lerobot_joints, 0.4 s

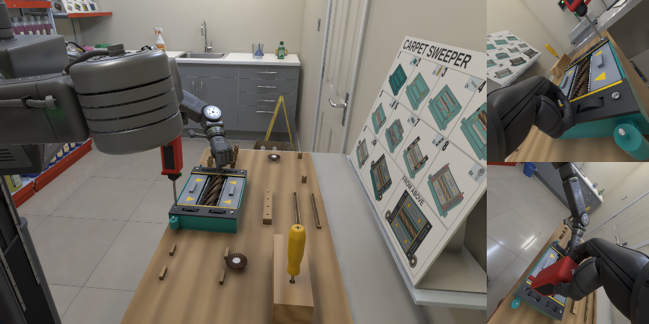R joints 101 34 -94 133 76 -54 34, 348 30 265, 3 0 -100, 32 95 1, 35, tips 13 14 104, 19 62 105, 3 62 104, -9 36 47, -18 35 43. L joints 59 61 -87 84 144 -48 -95, 483 226 59, 6 -33 -94, -16 93 -34, 0, tips 14 -35 89, 16 -43 92, 6 -36 59, -9 -34 52, -18 -33 47. Torso joints 812. Base. Camera 397 -694 548, 16 88 -44, 99 -17 1
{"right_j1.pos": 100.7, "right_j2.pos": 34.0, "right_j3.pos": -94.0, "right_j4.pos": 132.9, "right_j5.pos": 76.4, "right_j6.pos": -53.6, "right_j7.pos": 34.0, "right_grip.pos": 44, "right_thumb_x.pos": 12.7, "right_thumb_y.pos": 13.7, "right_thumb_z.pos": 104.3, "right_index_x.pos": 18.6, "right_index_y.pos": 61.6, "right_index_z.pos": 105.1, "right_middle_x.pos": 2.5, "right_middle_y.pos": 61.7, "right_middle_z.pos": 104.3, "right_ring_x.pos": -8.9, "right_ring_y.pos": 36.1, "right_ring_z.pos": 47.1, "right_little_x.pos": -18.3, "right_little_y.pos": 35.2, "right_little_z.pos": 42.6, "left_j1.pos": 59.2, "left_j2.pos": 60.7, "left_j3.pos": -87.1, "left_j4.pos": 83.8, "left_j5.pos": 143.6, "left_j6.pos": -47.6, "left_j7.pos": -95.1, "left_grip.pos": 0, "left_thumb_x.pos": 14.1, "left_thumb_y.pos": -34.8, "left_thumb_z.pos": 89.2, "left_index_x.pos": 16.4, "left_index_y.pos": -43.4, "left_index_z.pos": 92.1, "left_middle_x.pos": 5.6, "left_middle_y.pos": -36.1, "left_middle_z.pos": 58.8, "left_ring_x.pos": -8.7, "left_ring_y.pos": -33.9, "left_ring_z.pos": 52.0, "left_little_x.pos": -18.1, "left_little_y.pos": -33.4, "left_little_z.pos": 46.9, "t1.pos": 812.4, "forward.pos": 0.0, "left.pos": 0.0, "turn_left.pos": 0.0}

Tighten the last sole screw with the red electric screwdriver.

{"right_j1.pos": 99.8, "right_j2.pos": 34.0, "right_j3.pos": -94.8, "right_j4.pos": 132.7, "right_j5.pos": 75.3, "right_j6.pos": -53.3, "right_j7.pos": 33.9, "right_grip.pos": 25, "right_thumb_x.pos": 15.9, "right_thumb_y.pos": 57.0, "right_thumb_z.pos": 85.3, "right_index_x.pos": 18.0, "right_index_y.pos": 40.1, "right_index_z.pos": 98.3, "right_middle_x.pos": 3.7, "right_middle_y.pos": 40.7, "right_middle_z.pos": 95.4, "right_ring_x.pos": -8.7, "right_ring_y.pos": 36.0, "right_ring_z.pos": 46.9, "right_little_x.pos": -18.0, "right_little_y.pos": 35.2, "right_little_z.pos": 42.5, "left_j1.pos": 58.7, "left_j2.pos": 60.2, "left_j3.pos": -86.9, "left_j4.pos": 83.0, "left_j5.pos": 144.2, "left_j6.pos": -47.9, "left_j7.pos": -95.8, "left_grip.pos": 1, "left_thumb_x.pos": 14.7, "left_thumb_y.pos": -33.9, "left_thumb_z.pos": 89.1, "left_index_x.pos": 16.1, "left_index_y.pos": -40.8, "left_index_z.pos": 90.4, "left_middle_x.pos": 5.6, "left_middle_y.pos": -36.2, "left_middle_z.pos": 58.8, "left_ring_x.pos": -8.9, "left_ring_y.pos": -34.0, "left_ring_z.pos": 51.8, "left_little_x.pos": -17.8, "left_little_y.pos": -33.4, "left_little_z.pos": 46.8, "t1.pos": 811.4, "forward.pos": 0.0, "left.pos": 0.0, "turn_left.pos": 0.0}
